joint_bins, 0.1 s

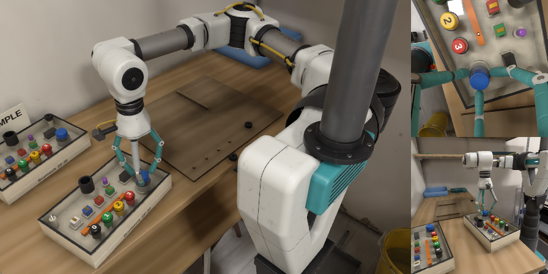R joints 94 21 -90 104 -89 91 -59, 419 46 73, -1 0 -100, 79 -61 0, 38, tips 0 -25 199, 22 12 200, -22 12 199. Torso joints 318. Base. Camera -127 376 711, 54 -55 -64, -71 -70 0

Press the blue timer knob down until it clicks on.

130 128 128 128 130 128 128 55 128 128 128 128 128 128 128 128 128 128 128 128 128
